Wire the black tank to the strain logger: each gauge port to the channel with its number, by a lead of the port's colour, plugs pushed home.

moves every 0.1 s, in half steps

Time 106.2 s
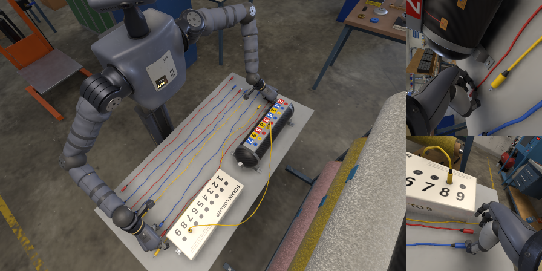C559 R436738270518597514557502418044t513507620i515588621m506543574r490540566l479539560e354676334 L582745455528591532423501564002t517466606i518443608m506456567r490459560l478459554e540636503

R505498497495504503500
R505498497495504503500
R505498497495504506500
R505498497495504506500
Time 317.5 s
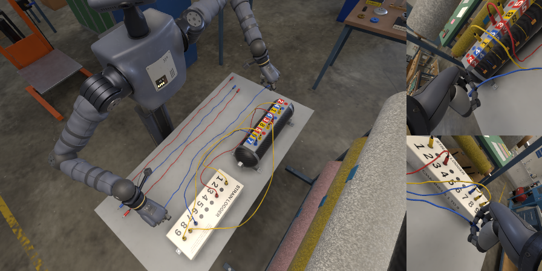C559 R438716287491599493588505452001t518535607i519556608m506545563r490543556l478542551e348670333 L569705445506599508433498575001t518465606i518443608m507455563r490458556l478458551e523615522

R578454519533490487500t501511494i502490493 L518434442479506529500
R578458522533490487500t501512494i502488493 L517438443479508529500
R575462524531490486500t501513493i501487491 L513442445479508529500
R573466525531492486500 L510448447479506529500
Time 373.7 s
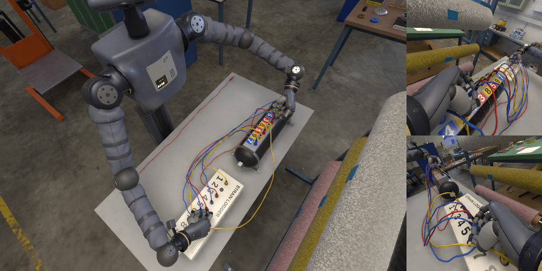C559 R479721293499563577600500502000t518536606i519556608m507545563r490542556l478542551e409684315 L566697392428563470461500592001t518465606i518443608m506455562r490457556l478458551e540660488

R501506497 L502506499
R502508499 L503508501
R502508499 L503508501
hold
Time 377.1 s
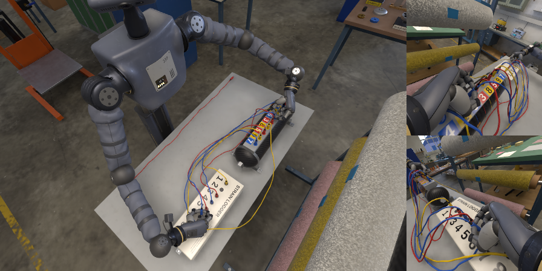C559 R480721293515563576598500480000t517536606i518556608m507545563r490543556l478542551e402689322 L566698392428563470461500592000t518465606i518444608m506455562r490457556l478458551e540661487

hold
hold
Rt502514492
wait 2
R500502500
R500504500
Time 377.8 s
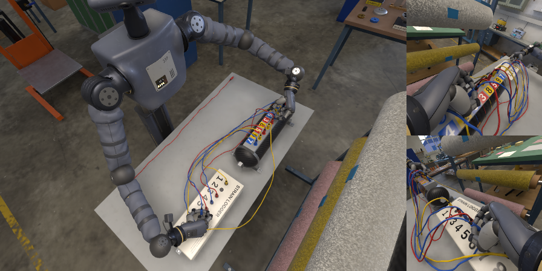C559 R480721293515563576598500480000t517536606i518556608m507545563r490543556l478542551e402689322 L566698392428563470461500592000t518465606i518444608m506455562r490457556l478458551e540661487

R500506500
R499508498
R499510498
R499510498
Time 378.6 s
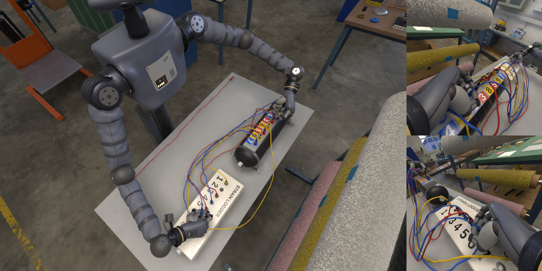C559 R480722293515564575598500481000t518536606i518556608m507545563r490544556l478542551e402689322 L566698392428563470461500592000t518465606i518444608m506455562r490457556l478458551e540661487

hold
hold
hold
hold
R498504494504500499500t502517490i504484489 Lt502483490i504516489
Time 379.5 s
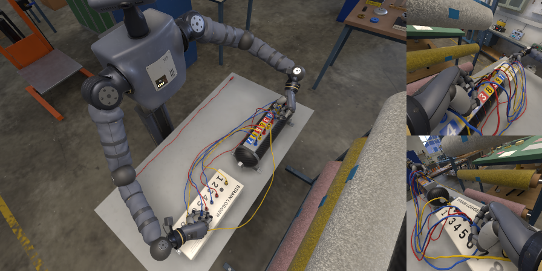C559 R480722291515561578598500481000t518536606i518556609m507545563r490544556l478542551e404688321 L567698393427561469462500592000t518464606i518444609m506455562r490457556l478458551e540661486

R496502483509500499500 L512502504497500507500
R495504482508500497500i505479484 L512504504499500506500i505521484
R495506482506502498500 L513504505499500506500
R495504486504502499500 L511504505
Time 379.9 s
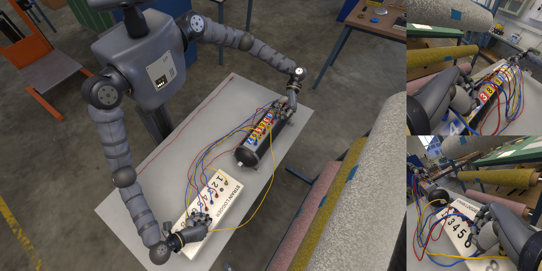C559 R480722290515558580598500481000t519536607i519557609m507545563r490544556l478542551e406687319 L568698393424557468462500592000t518464606i519443609m506455562r490457556l478458551e540662485

R495504489
R496506491
R499508491 L507506500
R497508492 L506508501
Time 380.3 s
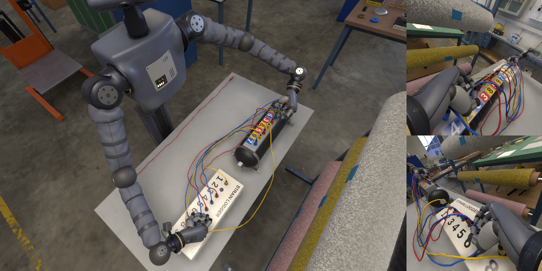C559 R480722289516558580598500481000t519536607i519557609m507545563r490544556l478542551e406687318 L569698394424557468462501592000t518464606i519443609m506455562r490457556l478458551e540662484

R494510492 L504508502
L504510502
R497510492 L504510499
R497510492 L504510502
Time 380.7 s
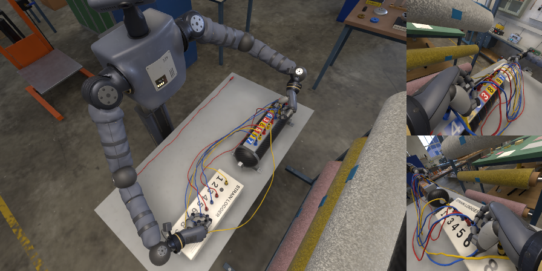C559 R480723289516558580598500481000t519536607i519557609m507545563r490544556l478542551e406687318 L569699394424557468462501592000t518464606i519443609m506455562r490457556l478458551e540662484

R495510493 L504508502
hold
hold
hold
hold
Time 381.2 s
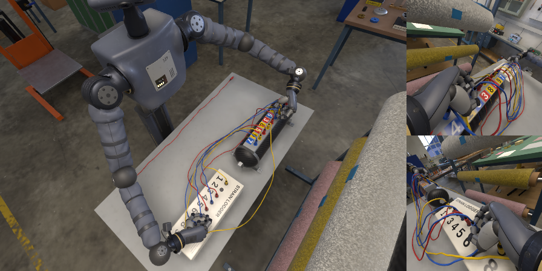C559 R479723289516558580598499481000t519536607i519557609m507545563r490544556l479542551e406687318 L569699394424557468462501592000t518464606i519443609m506455562r490457556l478458551e540662484

R498506497t502521487i505480485m500499501r500499501l500500501 L503504501t502480487i504520485m500500501r500500501l500500501
R501502497t500512493i502489492m500499505r500498504l500499501 L502500499t501489494i502511492m500501505r500500503l501501503
R501502497t499500499i500501497m499499508r500498507l500498505 Lt500500499i500499497m500501506r500504506l501502507
R501502497502500499500t499496500i500505499m499501508r500498508l501498508 L503498501502500499500t499504501i499495499m500502508r500503508l501502505
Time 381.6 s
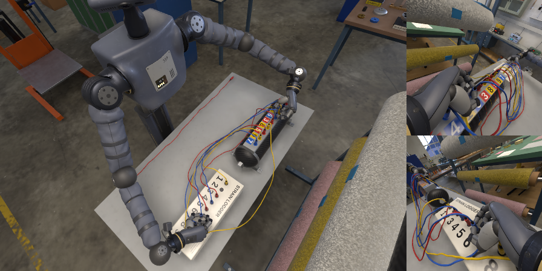C559 R480723289515558580598500481000t518536607i518558609m507544567r490542560l479540552e406687319 L568699394424557468462500592000t518464606i518442609m506456566r490458559l478460554e540662485

R499498498489500502500t499496500i500505499m500500502l500498508 L503494501507500485500t500505501i500495499m500500503
R499494498475500505500t499496500i499504500m500500502r500499503l500499506 L502492499511500473500m500500502r500500504l500500502
R499492498467500505500i499501500m500500502r500500502l499500504 L499490498512500468500m500500502e506466527
R500490500466500506500r500500501 L497488499513500467500m500500502l500500502
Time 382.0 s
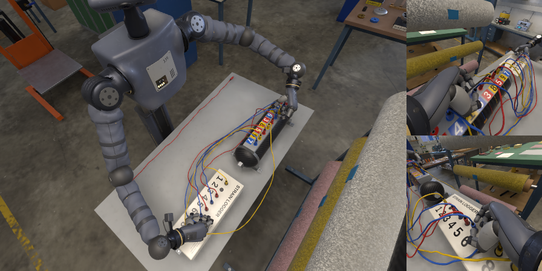C559 R480722288513574566598500481008t517531606i518563608m506544572r490540566l479539561e401688320 L569698394437573474461500592007t518469607i518437608m506457571r490460566l478461558e541658489

R500490500466500506500i500499500m500500502l500501500 L500490500513500467500i500501500m500500504
R500490500466500506500t500501500l501500498 L500492500513500467500t500499499m500500502
R501492502464500508500 L499492498515500465500m500500502
R499492503464500508500m500499501l500500499 L499492498515500465500t500499500
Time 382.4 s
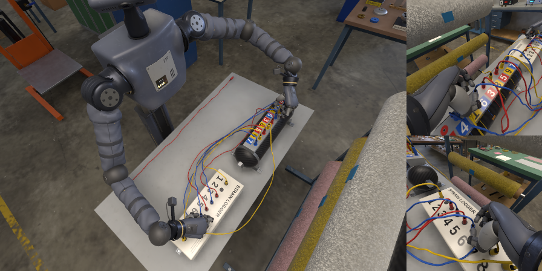C559 R480721288508590544598501481007t517531606i518562608m506544573r490540566l479539560e395689322 L570696394459590483461500592006t518468606i518438608m506457574r490460566l478461559e542651493

R499492503466500506500 L499492498513500467500
R501492502467500505500 L497492499513500469500
R501494502479500505500 L500494500508500480500
R500498500494500502500
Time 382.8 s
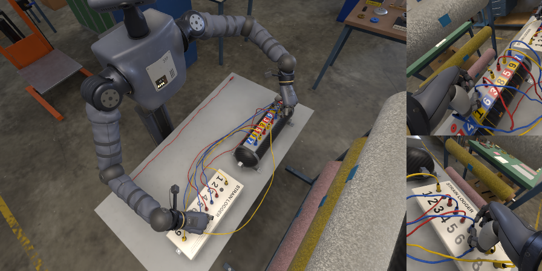C559 R479719287504597526598501480006t517532606i518562608m506543574r490540566l479539560e391689323 L571695394476597490461500592006t518468607i518438608m506457574r490460566l478461559e542648495

hold
hold
R502500503t500504500i500496500 L497500499t500496500i500504500
R502500506i501495500 L493500500i500505500
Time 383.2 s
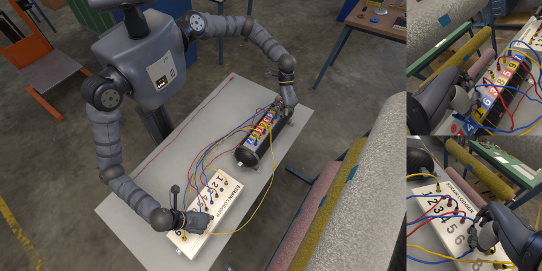C559 R480719288505596526598500481003t517533607i518560608m506543574r490540566l479539560e391689323 L570695394476597490461500592003t518466607i518440608m506457574r490460566l478461559e542648495

Rt500504500i501495500 Li500505500
Ri501495500 Lt500498500i501505500
Rt500502500i500495500 Lt500498500i501505500
Rt500497500i500495500 Li501505500
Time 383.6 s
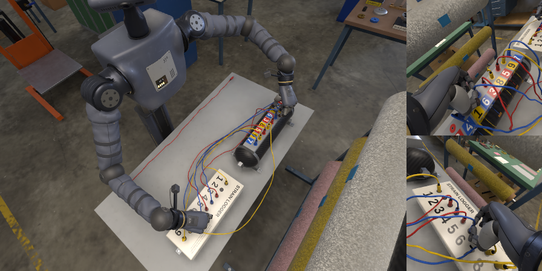C559 R480719288505596526598500481000t517536607i519555609m506543574r490540566l479539560e391689323 L570695394476597490461500592000t518463607i519445608m506457574r490460566l478461559e542648495

R498500497t500500498i500497498 L503500501t500502500i500501500
R497502495t501504498i501495497m500500499r500500498l500500498 L506500501t500495496i501506496m500500499r500500499l501500499
R498506494t501506497m500500497r500500497 L506506501t501487492i502513492m500500497r500500497l501500497
R498510497t501506498i501495498l501500497 L503510501t502482489i503516489
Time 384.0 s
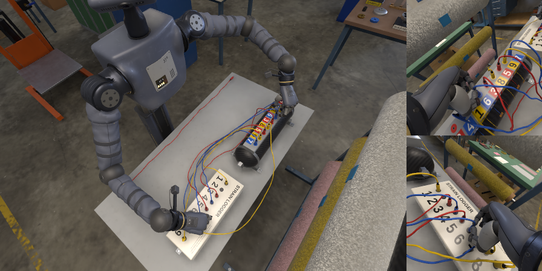C559 R479720287505596526598500481000t518535606i519553607m506543573r490540564l478539558e391689323 L571696394476597490461500592000t518464606i519447608m506457573r490460565l479461558e542648495

R498514501t501507497i501494497m500500497r500500497 L498514501m500500497r500500497
R498518504m500500497l500501498 L496518501m500500497r500500497l501499498
R502522503t501508497i502493496r500501498l500501498 L497524499m500500497l501499498
R504526502i502492496m500501498r500501498 L499528498m500500497r500500497l500499498
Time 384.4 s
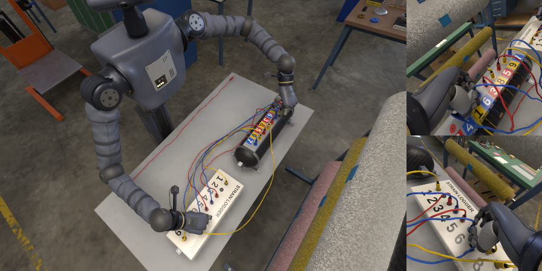C559 R479721287506597525598499480000t518536605i520554607m506543569r490541561l479540555e391689324 L571697394477597489461501592000t518464606i519447607m506457569r490460561l479460555e542648495

R501526502t500509496 L499532498
R498526504t501509496i500491495l500500499 L498528501t502483490m500500497r500499497l500500498
R496528505 L498530504
R498530504t500511496i498490495m500500499r500501499l500500499 L498532504m500500497r500499498l500499498
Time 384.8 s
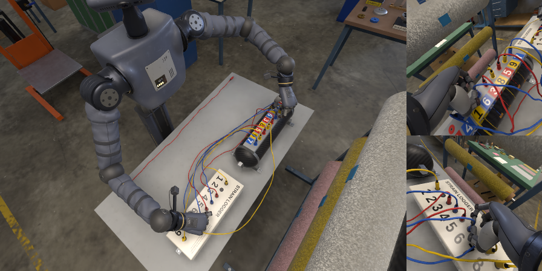C559 R479722287506597525598499480000t519536604i525553606m506544568r490541560l478540554e391689324 L571698394477597488461502592000t518463605i519446607m506457566r490459558l479460553e542649494

L499532503
R501528502 L501532502m500499498r500499498
R501530497t502512496i500487494m500500498r500500499l500501499 L500528500
hold
Rt502513495i502486493r499500498 Lm500499499r499498499l500500499
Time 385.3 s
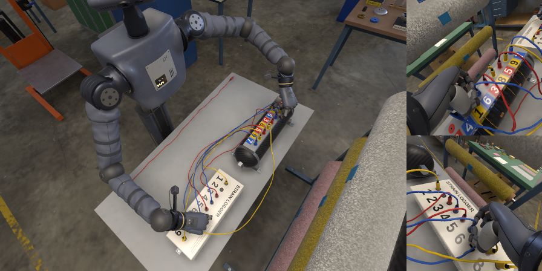C559 R479722287506597525598499481000t517536604i520554607m506544566r490542559l478541553e391689324 L571699394477597488461502592000t518463605i519446607m506456563r490458556l478459552e542649494

hold
Rt502514494m500501499l500500499
Rt502515493i503485492r500501499 Lt502485492i503515491e493516497
Le485534496
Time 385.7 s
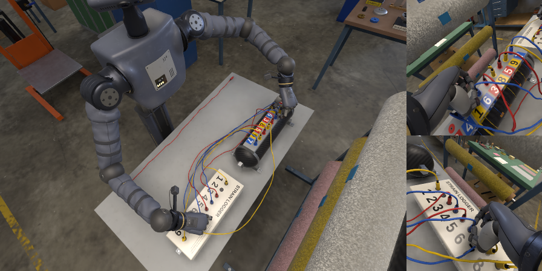C559 R479722287506597525598499481000t517536604i519554606m506545564r490542557l478541552e391689324 L571699394477597488461502592000t518463605i519446607m506455563r489457556l478459551e542650494

Li503515492e481544494
Rt502514494i503486493m500500499r500501499l501501499 Lt502486493e480546492
Li503514492e478548489
Rm500500499 Le475550485
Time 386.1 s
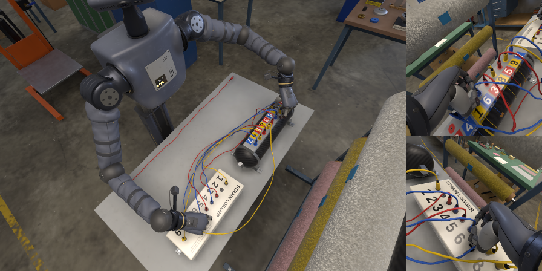C559 R479722287506597525598499481000t518536604i519554606m506545564r490543557l478542551e391689324 L571699394477597488461502592000t518463605i519446607m506455562r489457556l478459551e538659492

Rm500500499r500500499 Le474552484
R500528500 L497522499t501490495i502511495e475550481
R500516500t501509497i502492496m500500502r500499501l500499501 L500512500t501496498i501504498e482536484
R501506502t500500501i500503500m500499503r500499504l500499502 L503504501t500501500i500499500e490518490
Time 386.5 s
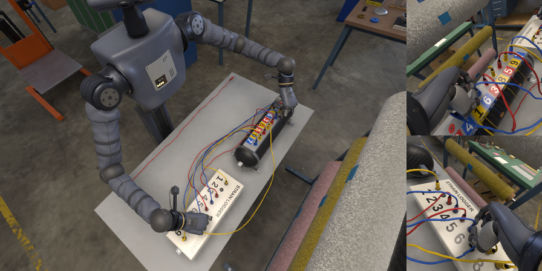C559 R479722287506597525598499481000t518536604i519554607m507545563r490543556l478542551e391689324 L571699394476597488461501592000t518463605i519446607m506455562r489457556l478459551e534668488

R501504502t500494503i498510501m500500508r500496507l501498507 L503502501t500502500i500498500
R501502502t499492503i497512501m500498508r500498508l501498506 L503500501t500504500i499496500
R501500502t499491504m500499508 L504498502t500505500i499495500
R501494497t499497500i499503500l500499502 L504494502t500506500i499491500m500501505r500502504l501501504
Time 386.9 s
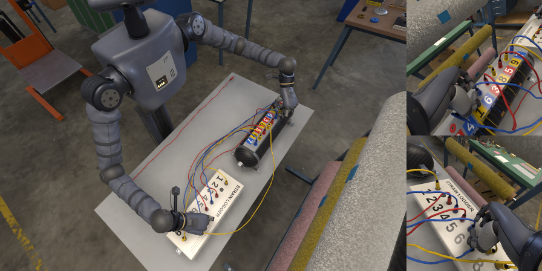C559 R479722287505596526598500481011t517528608i518565608m507543572r490540565l479539558e391689324 L572699395476597490461500592003t518467605i519443607m506455562r489457556l478459551e534669487

R499488491t500500499l500500502 L508488504t500504501i499493501m500502507l500501503
R495480489r500500501 L512478507i499495501m500501508r500502507l501502506
R488470489l500500501 L510466515m500500506r500500504l500501503
R476464493 L505456528m500500505r500500504
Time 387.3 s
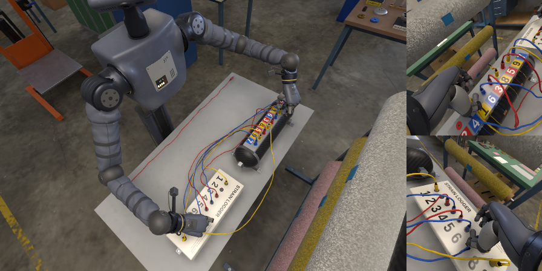C559 R479718285505596526598500481011t517528607i517566608m507543574r490540566l479539560e391687321 L574695396476597490461500592009t518471606i518436608m506457570r490459561l478460556e535667488

R453468503498502501500 L494460552t499501500m500500502l501500502
R431476513496502501500e440496519 L484470576502498496500m500500502r500500502l501500502
R416488519492504503500e427498535 L474484593505494494500r500500502
R409500523489508505500e420496545 L466496596506492491500l500500502e444470589
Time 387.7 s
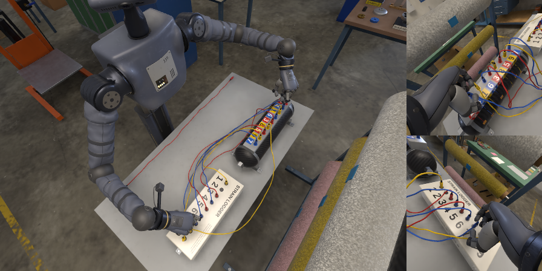C559 R465712286504597522598501478011t517528607i517566608m507543574r490540566l479539560e378686325 L572687412479597491459499591010t517471606i517435608m506457574r490459565l479461558e531658503

R410508528489508505500e416494555 L465508594508492490500r500501501e422516563
R412514527489508505500e421490561 L465516594509490489500e407544544
R413518525488510508500e428488568 L466522596509490489500e401542539
R414520527488510508500e435488576 L464528597510490490500
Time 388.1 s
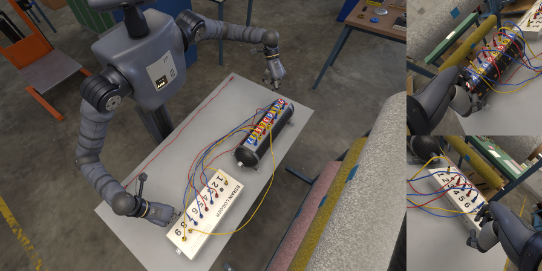C559 R445714292502599513596502471011t517528607i517566608m507543574r490540566l479539560e361684339 L564689433488599495453499588011t517471606i517435608m506457574r490460566l478461560e511664515

R415520529487508506500e440486582 L463530595510490490500
R417520530487508506500e446484588 L463532595509490489500
R417522530487510506500 L462536594509490489500
R418524529487510506500 L463538591511490488500
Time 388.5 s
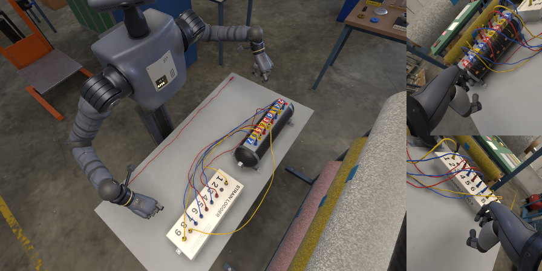C559 R428718297498600505594503465011t517528607i517566608m507543574r490540566l479539560e349680358 L557695451496600500447498585011t517471606i517435608m506457574r490460566l478461560e486669520

R421524530486510507500 L463540591511490488500
R424524530486510507500 L463542588511488488500
R425524532486510507500 L463544588511488488500
R425524532486510507500 L462544586510490486500e393510467
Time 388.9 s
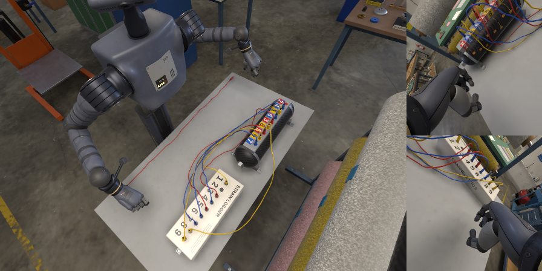C559 R411723303494600494590503458011t517528607i517566608m507543574r490540566l479539560e343673380 L550704471505600508440497580011t517471606i517435608m506457574r490460566l478461560e461669520

R426524534486510507500 L461546585510488486500e396520447
R429524534484512509500 L462550582511488488500e406510451
R433524536484512509500 L462552579513488487500
R437524538483512507500 L462554579513486484500
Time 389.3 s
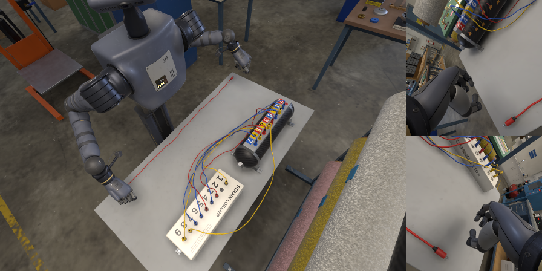C559 R392729311486597482586503449011t517528607i517566608m507543574r490540566l479539560e343665400 L540715492516597518432498573011t517471606i517435608m506457574r490460566l478461560e440671509

R442524539481514508500 L461560575512486482500
R447524539481514511500 L463564566512486482500
R460526534482512510500e527474557 L468564553511488485500
R474528530485512506500 L475562539509490489500e474502469
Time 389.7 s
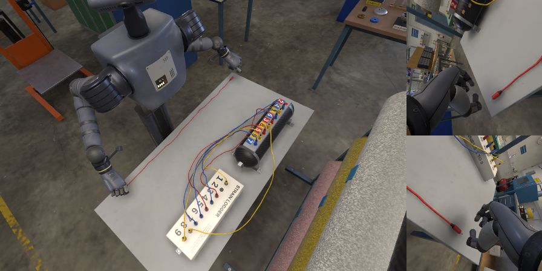C559 R380734319477593470580500440011t517528607i517566608m507543574r490540566l479539560e348657415 L533729508526592528425501566011t517471606i517435608m506457574r490460566l478461560e428671499

R488528518491508504500 L485552520507494493500e490502485
R495526511e507504507 L493542507e500506493
R499514503498500501500e496500498 L499524503
Re496498498
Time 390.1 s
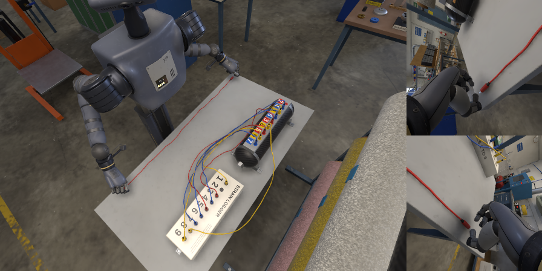C559 R378739322475591467578499437011t517528607i517566608m507543574r490540566l479539560e351657418 L531738511528591532423502564011t517471606i517435608m506457574r490460566l478461560e427671497

R500500500
hold
R501502502 L499502498
R502508503 L493508493e495490506
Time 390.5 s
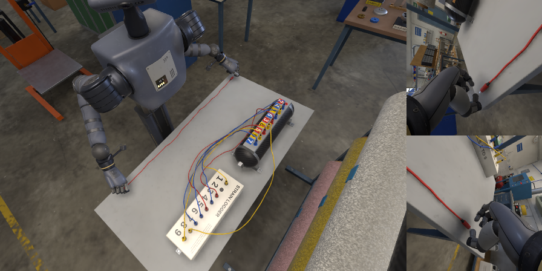C559 R379739322475591466578499437011t517528607i517566608m507543574r490540566l479539560e351657418 L531738511528591532423502564011t517471606i517435608m506457574r490460566l478461560e427672497

R506516505e499502498 L487516487e492482513
R507518507e498502497 L484520487e492486506
R506518508e498502497 L484522487e492490503
R505518507e497502495 L490520490e498494504
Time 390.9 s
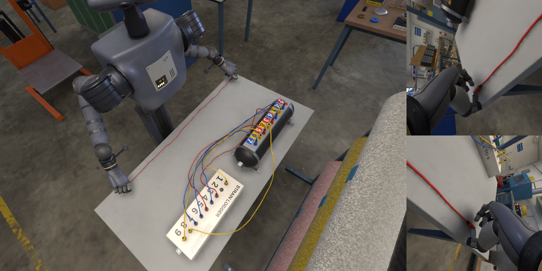C559 R380743324474591467578499437011t517528607i517566608m507543574r490540566l479539560e351658418 L528742508528591532423501564011t517471606i517435608m506457574r490460566l478461560e425669498

R502516503 L498516497
R500512500 L500512500
R499508498 L500508500
R500506500 L502504499
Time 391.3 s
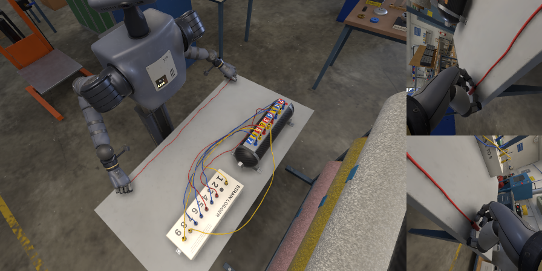C559 R380745324475591466578499437011t517528606i517565607m507543574r490540566l479539560e350658417 L527745507528591532423501564011t517471606i517435608m506457574r490460566l478461560e425669499

hold
R500506500500500500500
Rt500501500i500499500 Lt501500500
Rt501504499i501497499m500500497r500500498l500500498e493498493 Lt501496501i501503501
R500504500t501505499i501496499r500500497l501500497 L499502498t501495500i501504500
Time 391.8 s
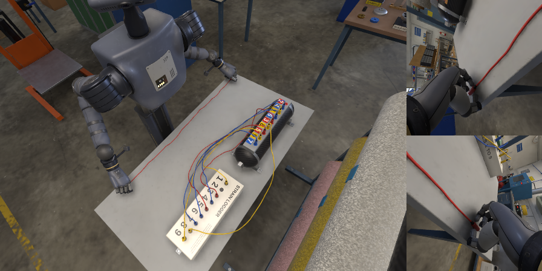C559 R380745324475591466578498437009t517529605i518565607m507543574r490540566l478539559e350658416 L527745507528591532423502564010t517471606i518436607m506457574r490460566l478461560e426669499

R500502500m500500497 Li500505500
Ri500498500m500500497r500500497l501501497 Lt500497500i500505500
Rm500500497r500500497 L498504501
Rt501501500i500499500m500500497l500500498 Li501504501
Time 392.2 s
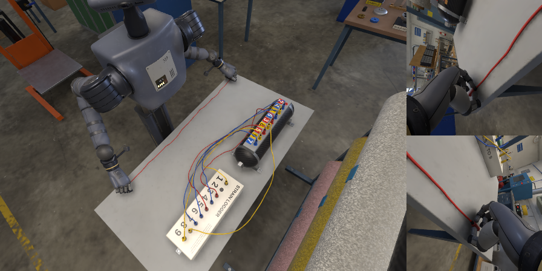C559 R380745324475591466578498437004t517534605i518561606m507543569r490540562l479540556e349658416 L527745507528591532423502564002t518466606i518441607m506457574r490460566l478461560e425669499

Rt500501500i500498500m500500497r500500497l500500498 Lt500502500i500500501
Rt500502500m500500497l500500498 Lt500500499i500502499m500500498r500500499l501500499
Rm500500497r500501498l500501498 Lt500498498i500502498m500500497r500500497l501500497
Ri500498500 Lt501497499i501504499m500500497
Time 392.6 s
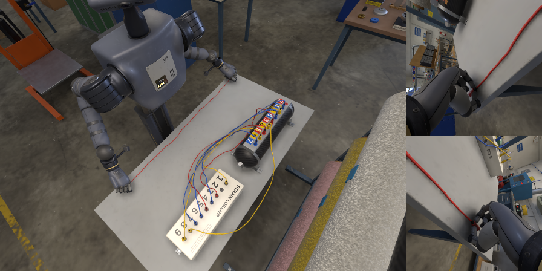C559 R380745324475591466578498437002t517535605i518560606m507543566r490540559l479540553e349658416 L527745507528591532423502564002t517466605i519442607m506457573r490460565l479461559e425669499

R500500500t501500501i500500501m500500501r500500501l500500501 Lm500500497r500500497l501500497
R500498500t500497501i499502501m500500506r500500502l500500503 Lm500500497r500500497l501500498
Rt500495502i499504502r500500506l500499503 Lt500497499m500500497l500500498
Rm500500506r500500505 Lm500500497r500500497l500500498
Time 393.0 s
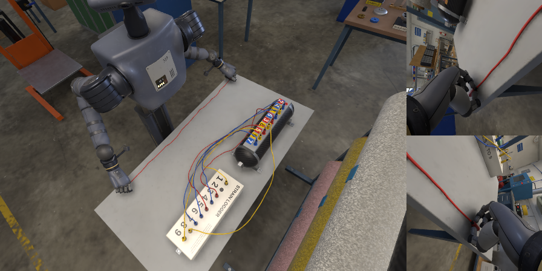C559 R380745324475591466578499437003t518534605i518561607m507543569r490540560l478540555e349658416 L527745507528591532423502564001t518466606i519443607m506457569r490460561l479461556e425669499

Rt500496501i499503501m500500504r500500504l501498503 Li500504499m500500497l500499498
Rr500500502l501499503
Ri500502501 Lm500499498r500499498l500499498
Rt500504501i500496501l500501502
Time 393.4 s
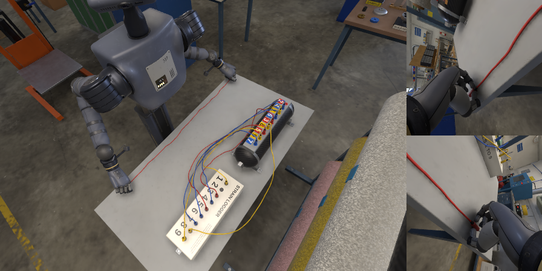C559 R380745324475591466578498437008t517530606i518564607m507543574r490540566l479539559e349657416 L527745507528591532423502564001t518466606i519443607m506456566r490460559l478460553e425669499

Rt500504500
Rt500504500i500495500 Lm500500499r500498499l500499500
Rt500503500i501495500
Rt500502500i501495500
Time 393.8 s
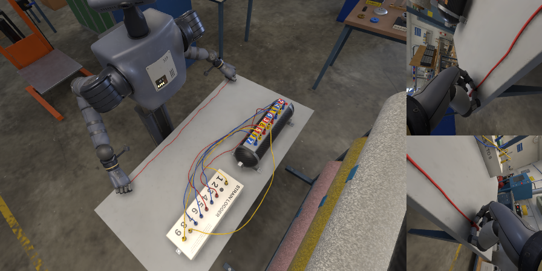C559 R380745324475591466578498437002t517534607i518559608m507543574r490540566l479539560e349657416 L527745507528591532423502564001t518466606i519443607m506456564r490458557l478459552e425669499

Rt500499500i500499500
Rt501502498i501496498m500501499r500500499l500500499
Rt501508495i501492495m500500497r500500497l500500497
Rt502512493i502488493
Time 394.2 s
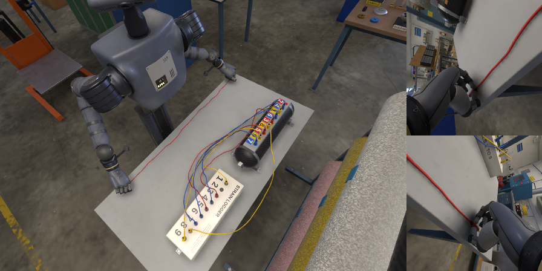C559 R380745324475591466578498437001t518534606i519557607m507544572r490540565l479539559e349657416 L527745507528591532423502564001t518466606i519443607m507456564r490457557l478458552e425669499

Rm500500497r500500497l501500497
Rt501512494i502488494m500500497r500500497l501501498
Rt501512494m500500497l501501498
Rt501512494i503488493m500500497r500500497l500500498
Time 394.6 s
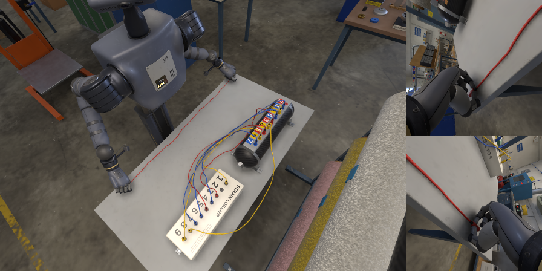C559 R380745324475591466578498437000t518535605i519556607m507543569r490540561l479540555e349657416 L527745507528591532423502564001t518466606i519443607m507456564r490457557l478458552e425669499

Rm500500497l500500498
Rm500500497r500501497l500500498
hold
Rm500501498l500501498
